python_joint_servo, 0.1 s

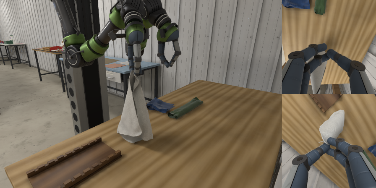R joints -13 12 118 -34 -93 -146, 555 -190 1152, 11 -8 -99, -81 57 -14, 0, tips 0 -7 145, 12 5 148, -12 -1 145. L joints -32 18 109 -26 -86 -152, 565 -7 1152, 14 1 -99, 99 9 14, 0, tips 0 4 143, 12 -13 146, -12 -4 146. Torso joints 788. Base. Camera 974 -609 1279, -65 68 -34, 73 69 -1
right.servo_j([-0.225, 0.210, 2.068, -0.587, -1.628, -2.541])
right.gripper.move(0.000)
right.move_thumb(0.000, -0.007, 0.145)
right.move_index(0.012, 0.005, 0.148)
right.move_middle(-0.012, -0.001, 0.145)
left.servo_j([-0.552, 0.319, 1.908, -0.459, -1.504, -2.645])
left.gripper.move(0.000)
left.move_thumb(0.000, 0.004, 0.143)
left.move_index(0.012, -0.013, 0.146)
left.move_middle(-0.012, -0.004, 0.146)
torso.move(0.788)
base.move(0.000, 0.000, 0.000)

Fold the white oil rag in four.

right.servo_j([-0.226, 0.210, 2.072, -0.582, -1.629, -2.548])
right.move_thumb(0.000, 0.009, 0.137)
right.move_index(0.012, -0.010, 0.140)
right.move_middle(-0.012, -0.010, 0.141)
left.servo_j([-0.547, 0.314, 1.913, -0.456, -1.502, -2.649])
left.move_thumb(0.000, 0.005, 0.144)
